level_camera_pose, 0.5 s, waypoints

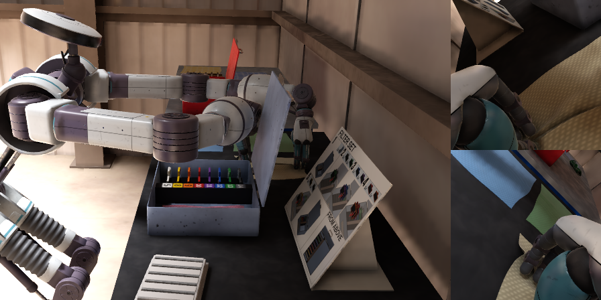R 94 662 1741, 17 99 4, -4 -3 100, 46, tips 21 25 153, 30 92 154, 5 91 154. L 286 665 1738, -1 100 0, -2 0 100, 6, tips 22 -46 152, 30 -72 155, 6 -73 154. Base. Camera 1535, 1 34 94, 100 -3 0
R523666685517599504496497600046t500500500i500500500m500500500 L572666685499600500498500600006t500500500i500500500m500500500 B500500500

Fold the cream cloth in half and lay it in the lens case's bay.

R524667685517599504496497600046 L572667685499600500498500600009t499502501
